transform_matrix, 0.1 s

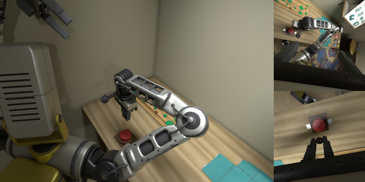R 303 -182 169, 0 0 -100, 62 79 0, 19. L 226 -44 581, 1 -71 -70, -54 -60 59, 110. Base. Camera -181 -378 754, 73 22 -64, 29 -96 0
right matrix: -0.785 0.619 0.000 0.303 0.619 0.785 0.003 -0.182 0.002 0.002 -1.000 0.169; gripper: 0.019
left matrix: 0.843 -0.538 0.011 0.226 -0.372 -0.598 -0.710 -0.044 0.389 0.594 -0.704 0.581; gripper: 0.110
base: 0.000 0.000 0.000

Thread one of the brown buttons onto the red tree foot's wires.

right matrix: -0.766 0.643 -0.001 0.295 0.643 0.766 0.002 -0.175 0.002 0.001 -1.000 0.157; gripper: 0.013
